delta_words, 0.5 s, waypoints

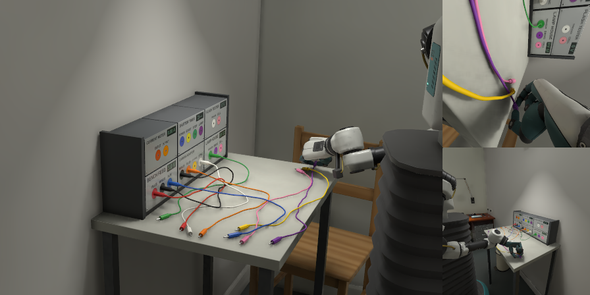R 323 600 1748, 20 64 74, -96 -3 28, 1, tips 18 34 106, 18 57 108, 6 44 63, -10 42 56, -22 42 51. Base. Camera 621, 1 30 95, 100 -2 0

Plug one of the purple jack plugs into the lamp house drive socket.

R left 74 up 63 away 7 tipaway 1 ccw 19 tipright 1 close 1t501504498i501496498m500500501r500502499l500500500
